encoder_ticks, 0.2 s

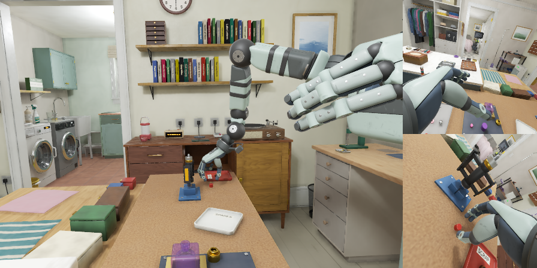R joints 116 28 -36 111 -43 28 -36, 410 -438 37, 1 0 -100, 99 -13 1, 33, tips 13 16 104, 20 61 106, 5 62 105, -8 34 55. L joints 130 103 68 143 39 6 -9, 419 220 330, 29 -83 -48, -95 -30 -4, 81, tips 13 10 103, 18 -89 104, 3 -89 105, -11 -90 102. Torso joints 780. Base. Camera 593 450 338, -17 -98 -14, -99 17 -2
3372,2369,1633,3308,1559,2363,1636,33,13,16,104,20,61,106,5,62,105,-8,34,55,3526,3219,2824,3678,2496,2117,1950,81,13,10,103,18,-89,104,3,-89,105,-11,-90,102,780,0,0,2048

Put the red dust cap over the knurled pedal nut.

3340,2378,1657,3284,1568,2374,1643,31,13,20,104,20,59,105,6,61,105,-8,34,56,3526,3219,2824,3678,2496,2117,1950,81,13,10,103,18,-89,104,3,-89,105,-11,-90,102,780,0,0,2048
